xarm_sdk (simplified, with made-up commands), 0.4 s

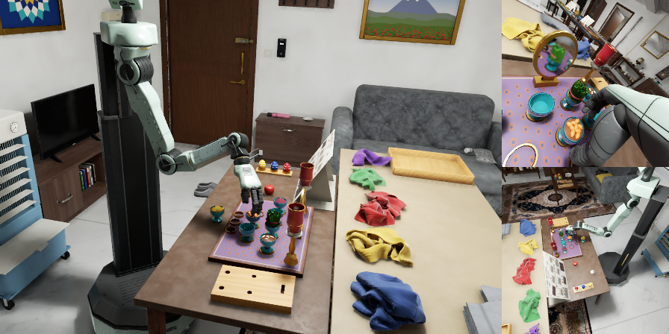R 557 304 896, 1 0 -100, 99 -14 1, 75, tips 19 9 149, 31 103 150, 8 103 150, -14 50 74. Base. Camera 1737 -414 1642, -79 47 -39, 50 87 5
arm.set_servo_cartesian([556.6, 304.1, 895.6, 179.1, 0.1, 82.0])
arm.set_gripper_position(553)
arm.move_thumb(19.5, 8.9, 148.9)
arm.move_index(30.6, 103.0, 150.3)
arm.move_middle(7.7, 102.9, 150.2)
arm.move_ring(-13.5, 50.5, 74.2)
base.move(0.0, 0.0, 0.0)

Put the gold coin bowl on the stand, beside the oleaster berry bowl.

arm.set_servo_cartesian([482.9, 250.5, 898.9, 179.5, -0.1, 82.0])
arm.set_gripper_position(557)
arm.move_thumb(19.5, 8.3, 148.8)
arm.move_index(30.6, 103.7, 150.3)
arm.move_middle(7.7, 103.9, 150.2)
arm.move_ring(-13.5, 49.4, 78.9)
base.move(-0.2, 0.0, 0.0)
